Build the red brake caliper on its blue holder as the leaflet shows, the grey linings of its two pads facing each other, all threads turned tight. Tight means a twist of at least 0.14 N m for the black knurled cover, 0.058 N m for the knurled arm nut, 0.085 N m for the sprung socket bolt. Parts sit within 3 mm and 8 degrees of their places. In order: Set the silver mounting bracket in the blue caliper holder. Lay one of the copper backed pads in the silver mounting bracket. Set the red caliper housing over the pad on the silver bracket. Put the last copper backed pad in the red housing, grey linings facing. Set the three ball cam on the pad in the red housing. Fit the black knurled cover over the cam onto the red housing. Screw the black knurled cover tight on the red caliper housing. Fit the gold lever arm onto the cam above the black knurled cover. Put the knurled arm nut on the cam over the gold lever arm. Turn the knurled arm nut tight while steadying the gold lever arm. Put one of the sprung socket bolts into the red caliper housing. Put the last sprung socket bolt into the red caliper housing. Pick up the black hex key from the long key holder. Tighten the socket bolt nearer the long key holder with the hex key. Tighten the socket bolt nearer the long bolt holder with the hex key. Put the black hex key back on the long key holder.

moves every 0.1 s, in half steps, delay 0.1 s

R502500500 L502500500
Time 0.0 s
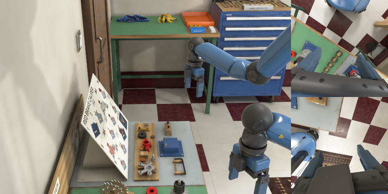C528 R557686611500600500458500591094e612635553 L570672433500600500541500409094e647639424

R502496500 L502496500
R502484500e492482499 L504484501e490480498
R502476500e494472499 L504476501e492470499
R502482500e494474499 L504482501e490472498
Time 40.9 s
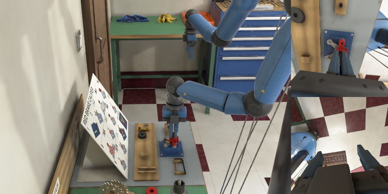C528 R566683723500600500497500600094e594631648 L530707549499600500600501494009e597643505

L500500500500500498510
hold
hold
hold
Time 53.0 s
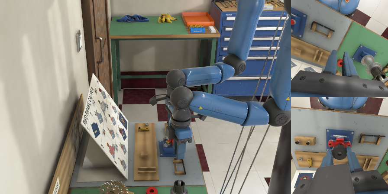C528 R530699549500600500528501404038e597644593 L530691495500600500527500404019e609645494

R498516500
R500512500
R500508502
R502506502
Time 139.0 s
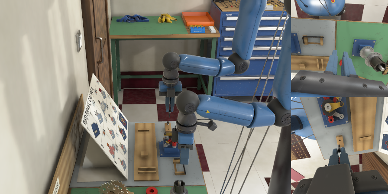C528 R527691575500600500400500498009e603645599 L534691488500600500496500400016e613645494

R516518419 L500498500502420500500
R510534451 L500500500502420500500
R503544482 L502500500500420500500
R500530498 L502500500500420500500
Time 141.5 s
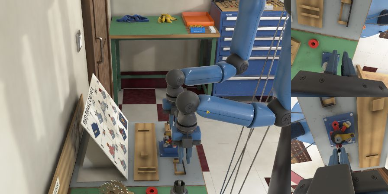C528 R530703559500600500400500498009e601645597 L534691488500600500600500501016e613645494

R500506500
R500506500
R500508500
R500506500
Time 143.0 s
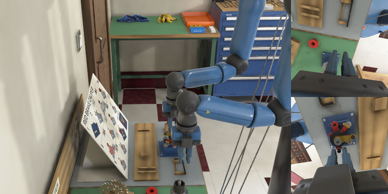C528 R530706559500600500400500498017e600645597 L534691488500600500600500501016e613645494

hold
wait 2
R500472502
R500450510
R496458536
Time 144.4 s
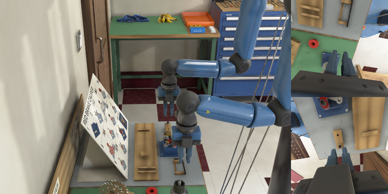C528 R527704586501600500400501498017e605645601 L534691488500600500600500501016e613645494

R500508498
hold
hold
R500516500
R500532500
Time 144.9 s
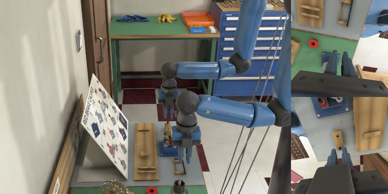C528 R526706586500600500400500498017e605645601 L534691488500600500600500501016e613645494

R500532500
R500524498
R500518498
R502514500
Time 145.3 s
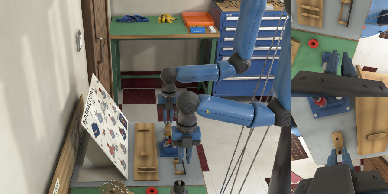C528 R526712586500600500400500498017e604645601 L534691488500600500600500501016e613645494

hold
R500502500
hold
hold
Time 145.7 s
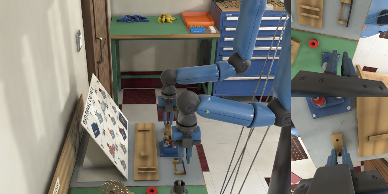C528 R526714586500600500400500498017e604645601 L534691488500600500600500501016e613645494

R502500500500500500483
hold
hold
hold
hold
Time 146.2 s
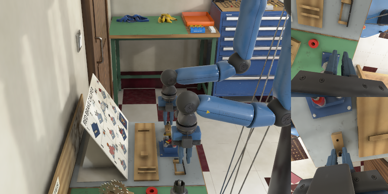C528 R527714586500600500400500498011e604645601 L534691488500600500600500501016e613645494

hold
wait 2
R500468500
R500436500
R500424500
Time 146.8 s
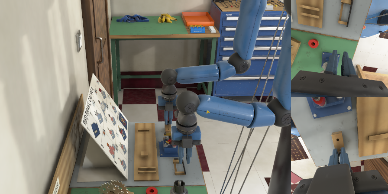C528 R527712586500600500400500498009e605645601 L534691488500600500600500501016e613645494

R500424498500500500500
R499424492
R501432480
R505456448
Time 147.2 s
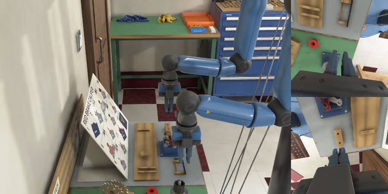C528 R527695585500600500400500498009e605645601 L534691488500600500600500501016e613645494

R506484416
R507496402
R509500398
R510502396
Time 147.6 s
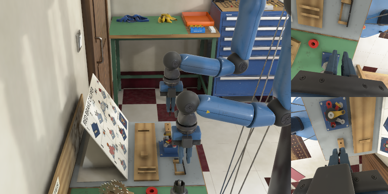C528 R528689570500600501400500498009e601645598 L534691488500600500600500501016e613645494

R509502398
R509510402
R507522412
R503540446
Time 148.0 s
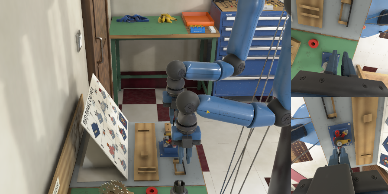C528 R530690547500600501400500498009e595643591 L534691488500600500600500501016e613645494

R501548480
R500532498
hold
R500502502
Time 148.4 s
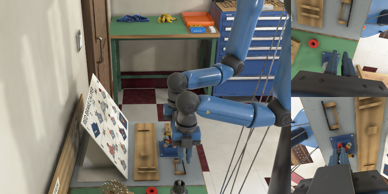C528 R530698540500600500400500498009e593643589 L534691488500600500600500501016e613645494

hold
hold
R500506500
R500512500
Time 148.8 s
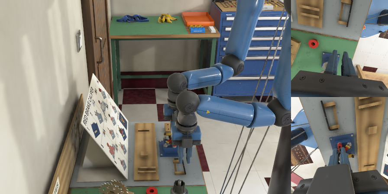C528 R530698540500600500400500498009e594643589 L534691488500600500600500501016e613645494

R500512500
R500508500
R500506500
R502506500
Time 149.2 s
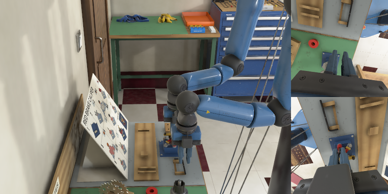C528 R530701540500600500400500498009e593643589 L534691488500600500600500501016e613645494

hold
R500500500
hold
hold
R500504500
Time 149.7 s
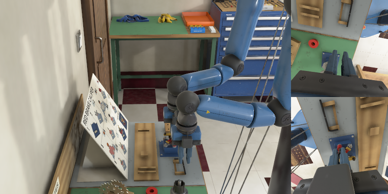C528 R530702540500600500400500498009e594643589 L534691488500600500600500501016e613645494

R500510500
R500510500
R500508500
R502508500
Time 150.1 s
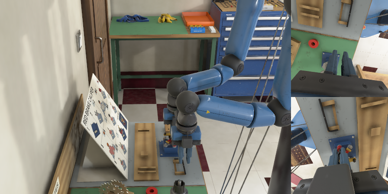C528 R530704540500600500400500498009e593643589 L534691488500600500600500501016e613645494

R502506500
R500506500
R500506500
hold
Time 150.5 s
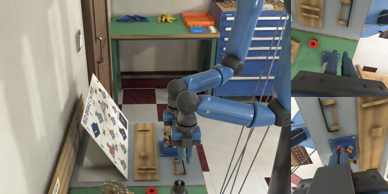C528 R530705540500600500400500498009e593643589 L534691488500600500600500501016e613645494

hold
R500502500500500500510
R500502500500500500508
hold
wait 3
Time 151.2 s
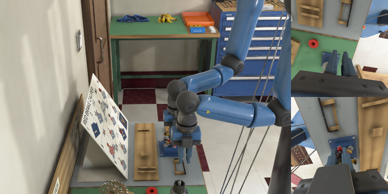C528 R530706540500600500400500498017e593643589 L534691488500600500600500501016e613645494

hold
hold
R499468504500504500500
R498442514500512500503 L501502504
R491448539500534500500 L504520527496500499500
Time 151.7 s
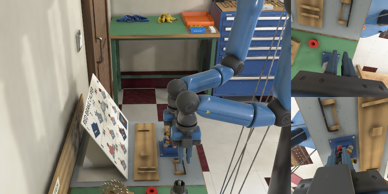C528 R530703540500600500400500499017e594643589 L534691488500600500600500501016e613645494

R487466567500558500500 L507538552490498500500
R484478582500570500500 L509550568488498500500
R481484586500574500500 L509556577488498500500
R481486586500576500500 L511558577488498500500
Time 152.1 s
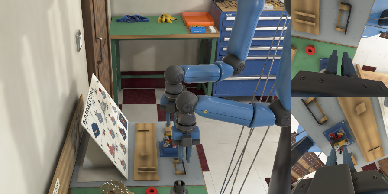C528 R528694553500600500407500537020e596644594 L535699498500600494600500502016e615645494

R482486582502572500500 L510554573488498500500
R484488568502560498500 L508546560490498500500
R489492551500546500500 L506534546494500501500
R493496527500526500500 L504518525
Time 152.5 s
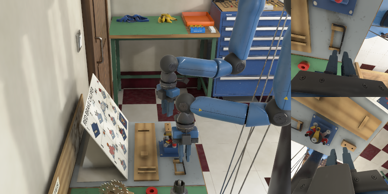C528 R524691571500600500439500579020e598644597 L538711513501599484600500504016e612645495

R499498508 L501504508500500500500
R500498500502500500500
hold
L500502498
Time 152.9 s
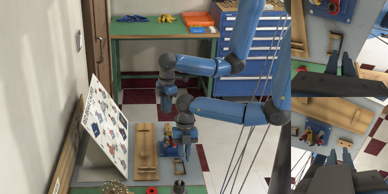C528 R523691574500600500449500586020e598644598 L538713517500598483600500504016e610645495

L501518496
L501532494
L501530496
L501522496
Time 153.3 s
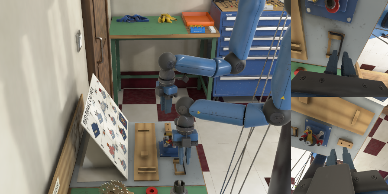C528 R523691574500600500449500586020e598644598 L538717516501599483600500504016e610645495

L501518496
L501514496
R502500500
hold
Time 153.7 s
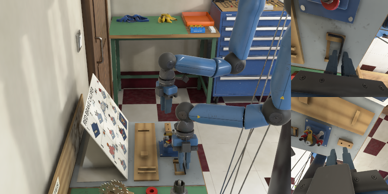C528 R523691574500600500449500586020e598644598 L538721515501599483600500504016e610645495

hold
R500500500 L500500500
L500500500500500500484
hold
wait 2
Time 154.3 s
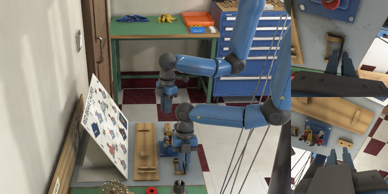C528 R523691574500600500449500586020e598644598 L538721515501599483600500504016e610645496

hold
hold
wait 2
L500464500
R503498496 L500428502504498501500
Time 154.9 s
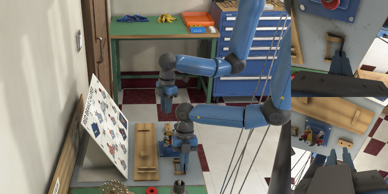C528 R523691574500600500449500586020e598644598 L538721515501599483600500504005e610645495

R517496474 L500426512526492502500
R531492450 L500440524550484502500
R540490434 L499460530566480507500
R543488424 L496476534573476512500
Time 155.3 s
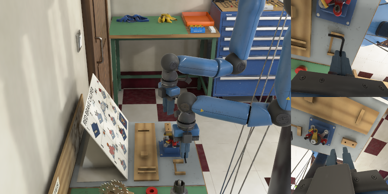C528 R526690569500600500449500586020e600644598 L538707518500600503599500510005e615645494

R546488423 L494480534575476515500
R546488423 L492480533574476519500
R545488426 L492478533573476523500
R542488430 L493474531573476525500
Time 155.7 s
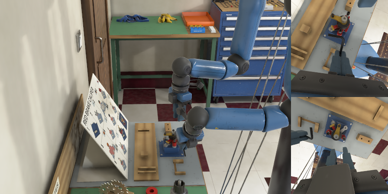C528 R536688552500600501449499586020e601645596 L537702525484583554596500528005e625644494

R534492441 L491472527570476528500
R526494456 L492472523566478531500
R514496476 L493474517556480528500
R503498492 L494480511543484522500
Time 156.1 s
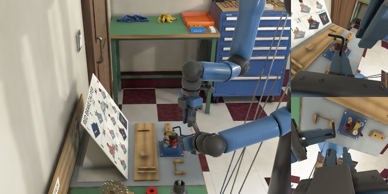C528 R544686539500600501449499586020e601644592 L535696531459539582590500545005e632643498

L495488507522492514500
L497496504507498505500
hold
hold
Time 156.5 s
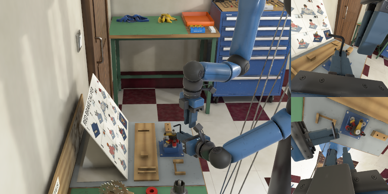C528 R544686538500600500449500586020e600644592 L534694533449517585586500551005e631643498

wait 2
L502498500
hold
L500498502
hold
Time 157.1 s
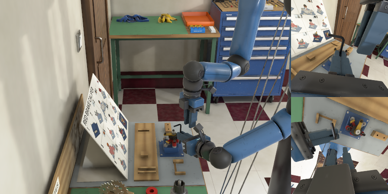C528 R544686538500600500449500586020e600644592 L534694533450517585586500551005e631643498

hold
hold
R482498489
R463498478
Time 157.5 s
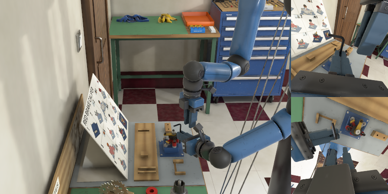C528 R544686537500600500449500586020e600644592 L534693533450517585586500551005e631643498

R463500480
R470500483
R478498486
R483498491
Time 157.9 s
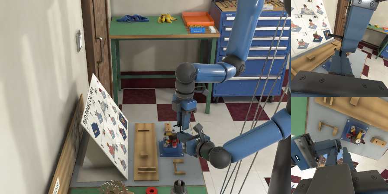C528 R537685533500600500449500586020e594643587 L534693533450517585586500551005e631643498

R491500494
hold
hold
hold
R500498500500500500480
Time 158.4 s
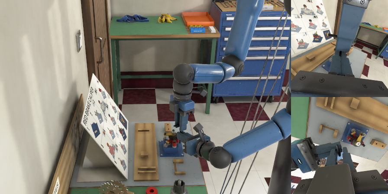C528 R535685532500600500449500586020e592642585 L534693533450517585586500551005e631643498

hold
hold
hold
hold
hold
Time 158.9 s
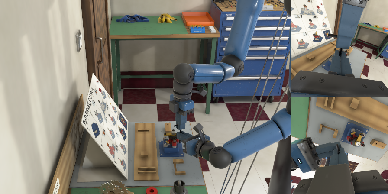C528 R535685532500600500449500586004e592642585 L534693533450517585586500551005e631643498

hold
hold
L500500500500500500515
hold
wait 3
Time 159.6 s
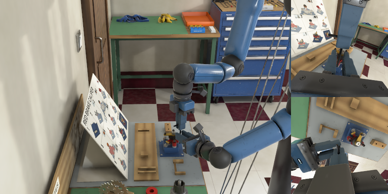C528 R535685532500600500449500586004e592642585 L534693533450517585586500551020e631643498

hold
L508498489
L519494473
L522492463
L520492463
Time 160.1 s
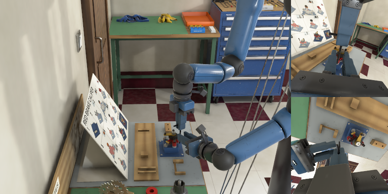C528 R535685532500600500449500586004e592642585 L536693530450517585586500551020e632643500

L515494474
hold
L502500500
hold
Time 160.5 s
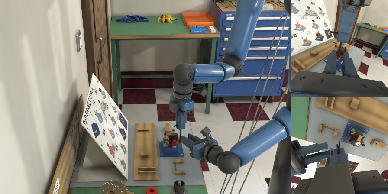C528 R535685532500600500449500586004e592642585 L539692524449517585586500551020e633643503

hold
R500496502500490500500
R499494504500474500500
R497496508500448500500
R496498510500426500500
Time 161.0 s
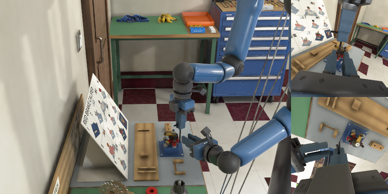C528 R535685532500600500441500581004e592642585 L539692525450517585586500551020e633643503

R494500511500412500500
R494500513500402500500
R494500513500398500500
R494500511500396500500
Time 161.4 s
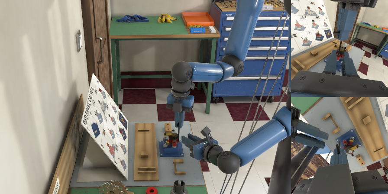C528 R533685535500600500404500528004e592642586 L539692525450517585586500551020e633643503

R494498513500396500500
R494498513500398500500
R494500513500398502500
R496500513500396502500
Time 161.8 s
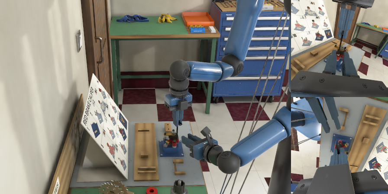C528 R532684537500600500412500452004e592642587 L539692525450517585586500551020e633643503

R496500513502398500500
R494500511502402500500
R494498509500418500500
R497498508500438500500
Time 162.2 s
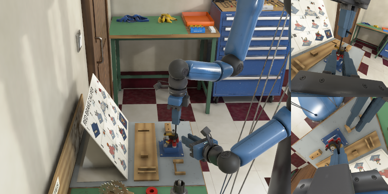C528 R531685540500600500472500404004e593642588 L539692525450517585586500551020e633643503

R497500504500464500500
hold
hold
R502498500500500500500
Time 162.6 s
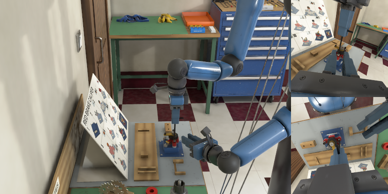C528 R530685541500600500501500400004e593642588 L539692525450517585586500551020e633643503

hold
R500500500
R500506500
R500510502
R500510502
